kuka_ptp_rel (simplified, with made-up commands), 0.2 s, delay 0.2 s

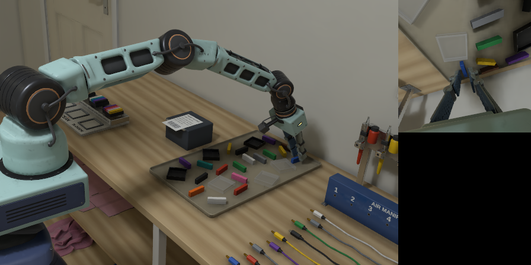R joints -10 81 -35 42 48 39 -20, 839 -16 800, 46 -1 -89, 1 100 0, 22. Torso joints 368. Base. Camera -236 -904 1533, 54 71 -45, 81 -58 6

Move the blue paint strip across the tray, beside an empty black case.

GRIP(7.8)
